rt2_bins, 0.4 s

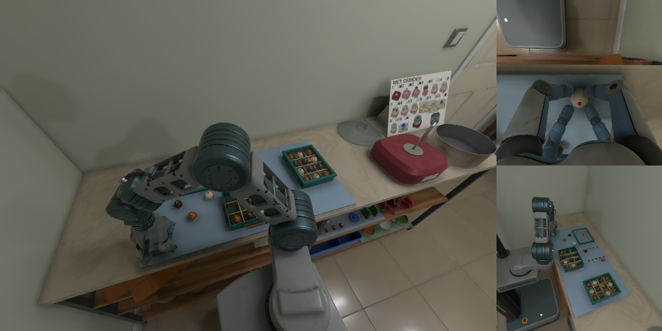R 349 342 42, 0 0 -100, 70 72 0, 36, tips 0 -27 157, 27 0 157, 0 27 157, -27 0 157. Base. Camera 17 140 705, 66 -20 -73, -29 -96 0

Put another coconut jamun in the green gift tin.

0 128 128 127 128 128 128 210 128 132 128 124 128 128 128 124 128 132 128 128 128 128 128
